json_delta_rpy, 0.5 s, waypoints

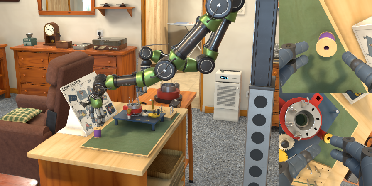R 560 -51 194, 36 -29 -89, 58 -68 45, 14, tips 0 -16 145, 12 15 146, -12 15 146. L 699 249 94, -3 2 -100, 82 -57 -3, 52, tips 0 35 146, 12 -34 147, -12 -34 147. Base. Camera -162 1936 795, 33 -90 -28, -94 -34 -1

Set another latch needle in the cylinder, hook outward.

{"right": {"position": {"x": -70.6, "y": -86.4, "z": -24.5}, "rotation": {"roll": -18.2, "pitch": 4.6, "yaw": 65.6}, "thumb": {"thumb_x": 0.0, "thumb_y": 0.5, "thumb_z": -0.1}, "index": {"index_x": 0.0, "index_y": -0.4, "index_z": -0.1}, "middle": {"middle_x": 0.0, "middle_y": 0.1, "middle_z": 0.0}}, "left": {"position": {"x": 0.1, "y": -0.2, "z": 0.1}, "rotation": {"roll": 0.1, "pitch": 0.0, "yaw": 0.0}, "thumb": {"thumb_x": 0.0, "thumb_y": 0.3, "thumb_z": 0.0}, "middle": {"middle_x": 0.0, "middle_y": -0.2, "middle_z": 0.0}}}
